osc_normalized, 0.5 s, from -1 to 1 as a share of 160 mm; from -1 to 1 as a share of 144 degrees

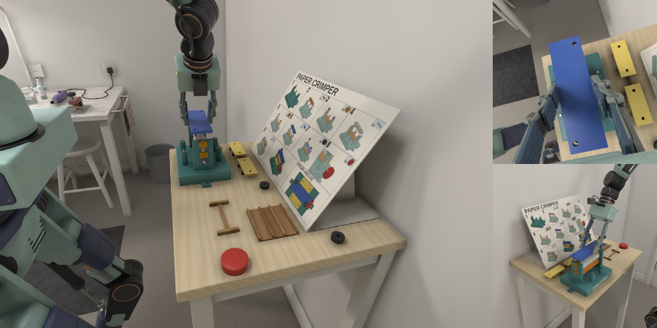R 391 208 162, 0 51 -86, 100 0 0, 53. Base. Camera 329 -490 399, 25 84 -49, 96 -27 2

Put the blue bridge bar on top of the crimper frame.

[0.001, 0.003, -0.075, 0.000, 0.000, 0.000, 0.37, 0.000, 0.000, 0.000]
